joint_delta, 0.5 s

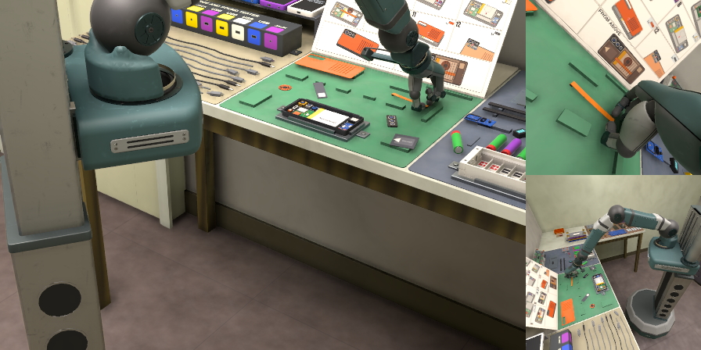R joints -20 66 77 -2 -8, 704 247 -3, 7 -6 -100, 89 45 4, 4, tips 17 33 106, 18 61 108, 7 43 74. Torso joints 694. Base. Camera -100 -1131 767, 26 82 -51, 95 -30 0

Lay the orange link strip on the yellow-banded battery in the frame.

R500500500500500496t500501499i501495499m500500500 B500500500
